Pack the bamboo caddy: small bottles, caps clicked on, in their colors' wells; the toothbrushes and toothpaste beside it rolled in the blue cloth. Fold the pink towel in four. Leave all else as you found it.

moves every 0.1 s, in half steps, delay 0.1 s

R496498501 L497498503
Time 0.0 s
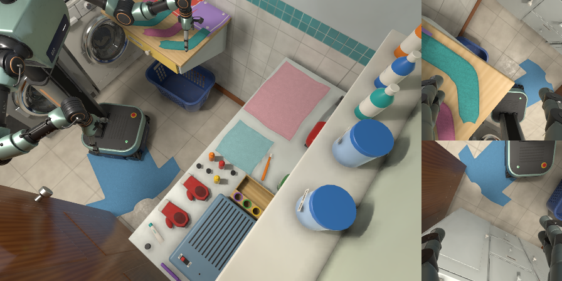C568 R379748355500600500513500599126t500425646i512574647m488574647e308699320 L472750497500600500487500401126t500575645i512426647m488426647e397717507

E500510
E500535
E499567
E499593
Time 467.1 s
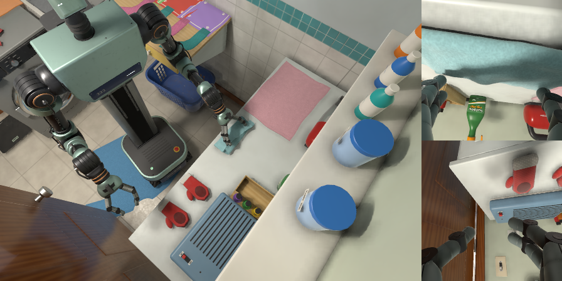C568 R420742278549564441577500564045t500468645i512531646m488530646e343752353 L534781371554568450563507578125t500572645i512430647m488429646e457749466

L515498489506500505500
L513498488506500505500
L513500488505500507500
L515500489505500507500
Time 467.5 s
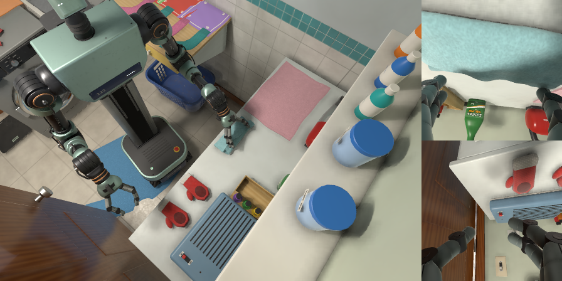C568 R420742278549564441577500564045t500468645i512531646m488530646e343752353 L537781368551572453562507578125t500572645i512430647m488429646e462749460

L515498489506502505500
L515498489505502504500
L513502490503500505500
L513502490505500507500
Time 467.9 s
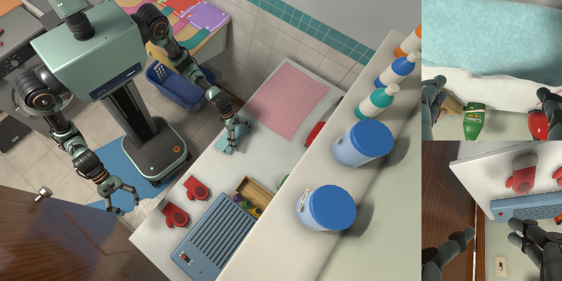C568 R420742278549564441577500564045t500468645i512531646m488530646e343752353 L541781365548576455563506578125t500572645i512430647m488429646e466749455

L513502488506500505500
L515500489506500505500
L515498489505500507500
L515496489505500507500
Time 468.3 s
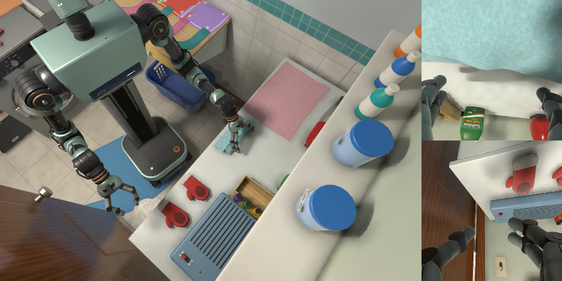C568 R420742278549564441577500564045t500468645i512531646m488530646e343752353 L544782362544580459562506578125t500572645i512430647m488429646e469749449

L516494487506500505500
L513494488505500504500
L512492489503500505500
L511488491503502505500
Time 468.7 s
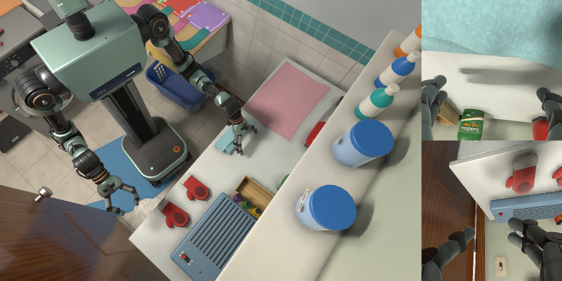C568 R421742278549564441577500564045t500468645i512531646m488530646e343752353 L547782360541583462562506578125t500572645i512430647m488429646e474748443

L511484493505502504500
L508484494505500504500
L507482495
L504484495503500503500
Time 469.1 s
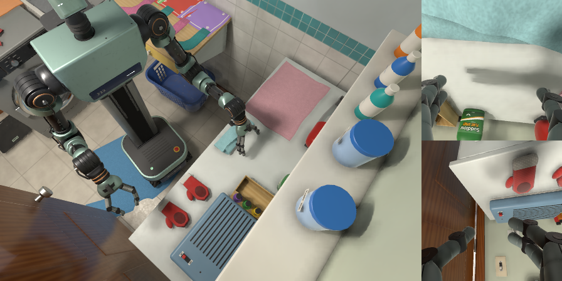C568 R420742278549564441577500564045t500468645i512531646m488530646e343752353 L550779358538585464562505578125t500572645i512430647m488429646e477746439

L503486497
hold
hold
hold
R499494502 L499492502
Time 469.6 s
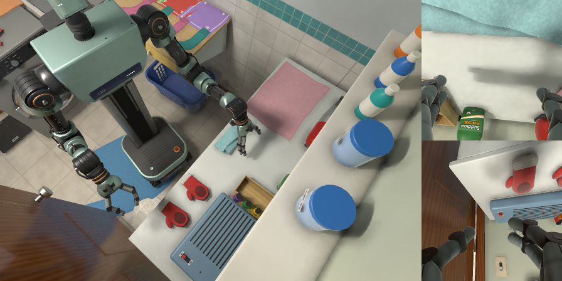C568 R420742278549564441577500564045t500468645i512531646m488530646e343752353 L550777357537586465562505578125t500572645i512430647m488429646e479746437

R499480502e501482498 L499480502e503480497
R499464502e500464500 L499464502e503462497
R499454502e500454500 L499452502e503454497
R496458502e503458500 L497456503e503458497
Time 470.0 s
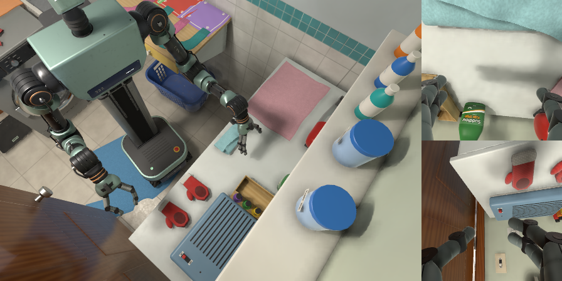C568 R421737278549564441577500564045t500468645i512531646m488530646e343748353 L550772357537586465562505578125t500572645i512430647m488429646e479742437

R499462502e502462501 L499464502e500462497
R499480502e502478501 L500480500e500476497
R499494502
L497498500
